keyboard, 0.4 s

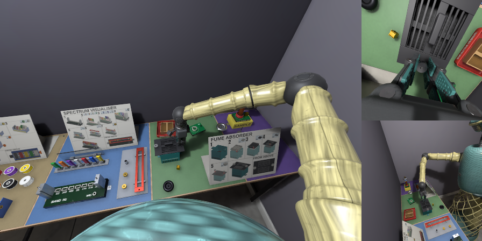R 1 720 516, 0 100 0, -22 0 98, 22. Base. Head 6 46. Camera 849, 0 72 70, 100 0 0

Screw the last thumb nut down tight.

> z16
